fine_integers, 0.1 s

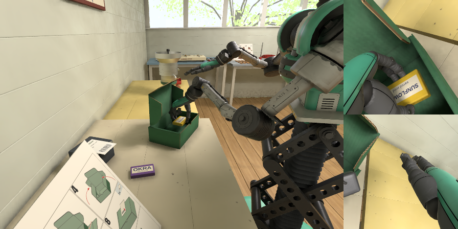R 446 -212 213, 20 -1 -98, 98 -4 20, 29, tips 55 104 74, 27 143 97, 4 153 102, -18 145 98, -40 123 85. L 516 -48 61, -1 0 -100, -99 11 1, 47, tips 14 -15 124, 24 -76 126, 6 -77 126, -10 -43 56, -22 -42 50. Base. Camera 252 805 470, 32 -86 -40, -94 -34 -1
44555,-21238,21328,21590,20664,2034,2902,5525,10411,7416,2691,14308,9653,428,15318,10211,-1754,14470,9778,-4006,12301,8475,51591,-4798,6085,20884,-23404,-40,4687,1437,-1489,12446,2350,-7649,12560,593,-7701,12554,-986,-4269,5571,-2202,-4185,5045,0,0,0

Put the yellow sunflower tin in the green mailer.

44520,-21228,21353,21588,20664,2044,2879,5599,10357,7470,2724,14279,9695,455,15307,10264,-1707,14401,9844,-4026,12283,8460,51609,-4808,3350,20937,-23364,-2,3211,1515,-3296,12152,2273,-6769,12440,558,-6802,12342,-996,-4291,5566,-2128,-4104,5089,0,-1,1
